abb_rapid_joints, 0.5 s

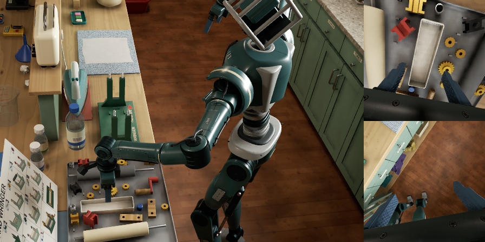R joints 134 75 -107 130 -77 93 -125, 356 -289 1193, 26 1 -96, 0 -100 -1, 110. L joints 91 103 -107 92 -90 75 -151, 278 611 966, 0 -1 -100, 66 -75 0, 72. Torso joints 484. Base. Camera -415 1521 2286, 33 -68 -65, -86 -50 9
T_ROB_R: MoveAbsJ [133.8,75.0,-107.3,130.5,-77.4,92.8,-125.2], vmax, fine, tool0;
T_ROB_R: g_MoveTo 110.0;
T_ROB_L: MoveAbsJ [91.5,103.1,-106.6,91.5,-90.3,75.0,-150.5], vmax, fine, tool0;
T_ROB_L: g_MoveTo 72.0;
Set_torso [484.3];
Set_base [0.0,0.0,0.0];

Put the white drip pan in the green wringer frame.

T_ROB_L: MoveAbsJ [85.8,97.8,-115.0,86.7,-87.1,61.0,-151.1], vmax, fine, tool0;
Set_base [-0.2,-0.1,0.0];
